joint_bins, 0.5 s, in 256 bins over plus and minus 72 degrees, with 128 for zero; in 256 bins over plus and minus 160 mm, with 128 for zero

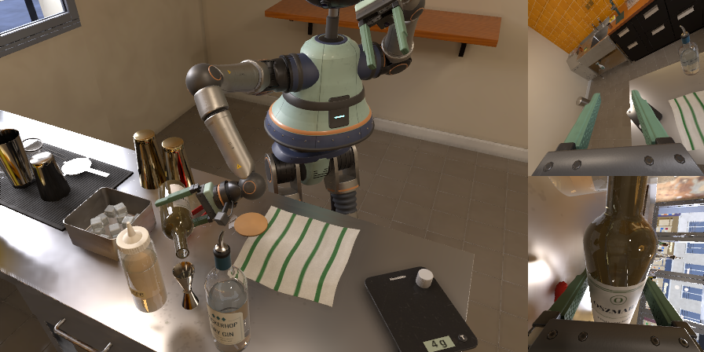R joints -56 134 17 93 70 -98 -121, 381 -590 115, -26 -89 -37, -20 -32 93, 76. L joints 145 -17 -106 37 -72 64 3, 550 -147 530, 84 -27 -47, -52 -65 -56, 52. Torso joints 382. Camera 1181 -593 821, -75 24 -61, 32 95 -2

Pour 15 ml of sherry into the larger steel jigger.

128 128 128 128 128 128 128 210 128 128 128 128 128 128 128 167 128
